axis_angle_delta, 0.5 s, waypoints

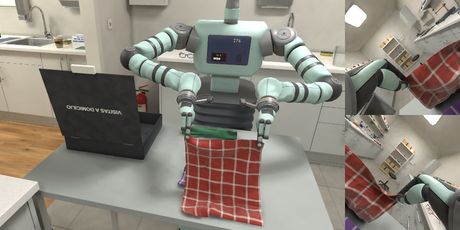R 607 -101 190, 47 7 -88, 88 -1 47, 0, tips 12 35 105, 14 47 106, 6 37 54. L 609 115 191, 47 -7 -88, -88 1 -47, 0, tips 13 -33 105, 14 -45 106, 6 -37 54. Base. Camera 1310 -8 598, -89 -18 -43, -20 98 1

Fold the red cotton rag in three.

right position: 3.4 0.0 -0.4; gripper: 0.0; thumb: 0.2 1.0 -0.3; index: 0.2 -1.2 -0.4; middle: 0.0 0.0 0.0
left position: 3.4 0.0 -0.5; thumb: 0.0 -0.9 -0.3; index: 0.1 1.0 -0.4; middle: 0.0 0.0 0.1
base: 0.0 0.0 0.0
